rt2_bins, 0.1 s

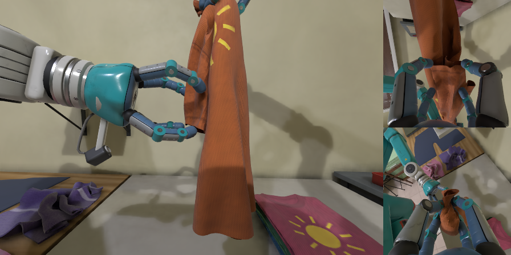R 428 -10 475, 5 64 -77, 28 -75 -61, 7, tips 0 -8 122, 11 0 122, 0 13 121, -6 0 121. L 393 25 306, 35 -91 -21, 61 39 -69, 70, tips 0 41 123, 42 0 124, 0 -42 123, -42 0 124. Base. Head 3 6. Camera 169 5 301, 99 5 -10, 5 -100 0

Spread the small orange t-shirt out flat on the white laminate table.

0 128 128 128 128 128 128 255 128 128 128 128 128 128 128 128 128 128 128 128 128 128 128 128 128 128 130 128 125 128 126 128 128 128 130 128 130 128 128 128 128 128 128 128
